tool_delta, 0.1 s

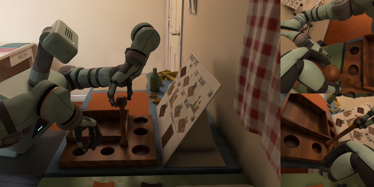R -153 378 559, 0 100 -1, 60 1 80, 5, tips 13 32 103, 18 48 104, 4 50 104. L -64 289 676, 0 100 0, 70 0 72, 48, tips 13 -9 105, 18 -70 106, 4 -70 105. Base. Camera 482, -1 37 93, 100 2 0

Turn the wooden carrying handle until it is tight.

R510513505499500498507t500496501i500504501m500502501 L501500500500500472501t500501500i500500500m500500500 B500500500
